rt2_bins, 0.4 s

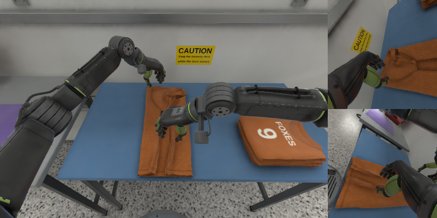R 375 -21 843, -1 3 -100, 35 94 3, 36, tips 15 21 124, 21 72 125, 4 72 125, -12 73 121, -27 75 109. L 639 40 871, 13 0 -99, -52 85 -6, 35, tips 15 -22 124, 21 -72 125, 4 -73 125, -12 -73 121, -28 -75 109. Base. Head 0 47. Camera 103 -1 1272, 68 0 -73, 0 -100 0

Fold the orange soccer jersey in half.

0 184 101 133 132 128 84 159 128 128 128 128 128 128 128 128 128 128 128 128 128 128 128 128 146 126 121 135 161 161 128 128 128 128 128 128 128 128 128 128 128 128 128 128 128 128 128 128 128 128
